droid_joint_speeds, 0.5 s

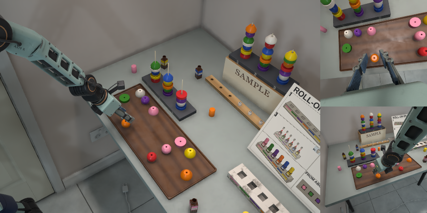R joints -6 38 -4 115 -39 -3 41, 604 27 74, 49 2 -87, 5 -100 0, 44. Torso joints 373. Camera 197 -749 1091, 39 53 -75, 80 -60 -1

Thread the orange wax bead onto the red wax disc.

[-0.09, 0.06, -0.09, 0.00, 0.04, -0.07, 0.00, 0.68, 0.000]
